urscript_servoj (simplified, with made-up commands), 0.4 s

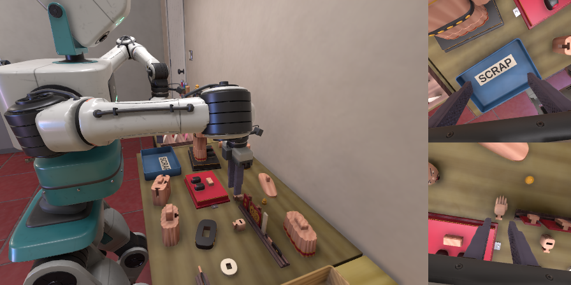R joints 97 23 -111 89 -83 72 61, 487 -101 59, 0 0 -100, 4 -100 0, 35. L joints 130 57 -125 139 -76 75 51, 297 218 157, 0 0 -100, -39 -92 0, 110. Torso joints 337. Base. Camera 199 -684 518, 31 86 -41, 94 -33 1
right: servoj([1.6911, 0.4079, -1.9418, 1.5537, -1.4517, 1.2533, 1.0713])
right: rq_move(186)
left: servoj([2.2702, 0.9876, -2.1835, 2.4254, -1.3232, 1.3017, 0.8868])
left: rq_move(36)
set_torso([0.337])
set_base([0.000, 0.000, 0.0000])

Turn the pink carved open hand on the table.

right: servoj([1.6846, 0.4048, -1.9434, 1.5513, -1.4560, 1.2487, 1.0663])
set_base([0.000, 0.000, -0.0001])
